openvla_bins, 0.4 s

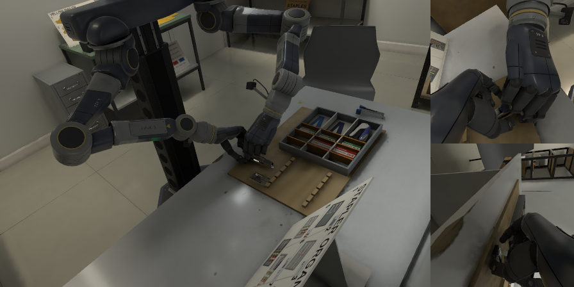R 107 38 947, 69 72 6, 59 -61 53, 21, tips 15 22 124, 15 72 125, 6 44 74, -10 40 66, -22 39 59. L 121 26 923, 0 70 72, 64 -55 54, 21, tips 15 -22 124, 15 -72 126, 6 -44 74, -10 -41 66, -22 -40 59. Base. Camera 1397, -16 -78 -61

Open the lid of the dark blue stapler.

129 129 128 128 128 128 44 128 131 128 128 126 129 128 128 128 128 128 128 128 128 128 128 129 128 128 128 128 36 128 124 128 127 132 128 128 128 128 128 128 128 128 128 128 128 128 128
